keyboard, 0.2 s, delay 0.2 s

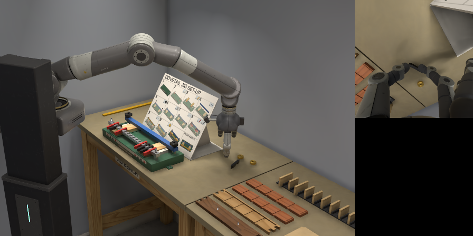R 215 970 1863, -1 100 0, 10 0 99, 21, tips 0 -23 176, 30 124 157, 0 21 178, -30 125 157. Base. Camera 1053, 0 40 91, 100 0 0

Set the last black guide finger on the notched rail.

> d12 f7 w3 q19
